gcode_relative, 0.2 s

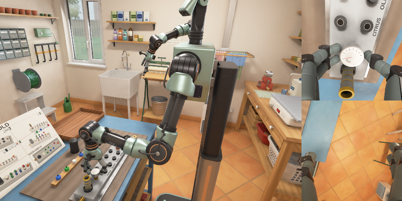R 433 -369 444, 41 -15 -90, 32 -90 29, 126, tips 0 -75 146, 12 74 147, -12 74 147. L 435 356 88, 0 0 -100, -100 -9 0, 41, tips 0 31 145, 12 -27 147, -12 -28 146. Base. Camera 13 901 745, 25 -89 -39, -96 -28 3

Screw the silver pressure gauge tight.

T2 G91 G1 X0.4 Y-1.1 Z-0.6 A0.1 B0.0 C23.5 S41.0
T2 M100 (index) 0.0 -0.9 0.0
